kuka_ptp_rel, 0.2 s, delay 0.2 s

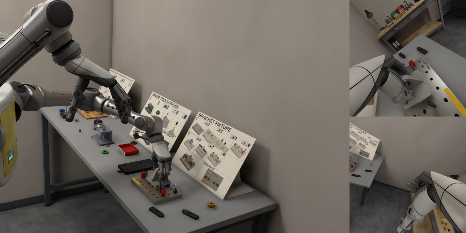R joints 12 109 37 103 -72 96 -153, 399 -396 541, 0 0 -100, 100 0 0, 104, tips 9 -10 133, 25 112 135, 7 113 135, -11 113 131. L joints 61 56 -65 93 97 -49 -29, 685 197 67, 0 -1 -100, -35 94 -1, 33, tips 15 -26 134, 26 -75 135, 7 -75 135, -11 -44 71. Torso joints 768. Base. Camera 380 -1227 815, 23 92 -31, 97 -22 7

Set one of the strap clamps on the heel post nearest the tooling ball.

R: PTP_REL {A1 0.02, A2 -0.03, A3 0.02, A4 0.01, A5 -0.02, A6 0.05, A7 0.01}
L: PTP_REL {A1 1.81, A2 1.45, A3 0.90, A4 2.01, A5 0.08, A6 -1.51, A7 3.24}
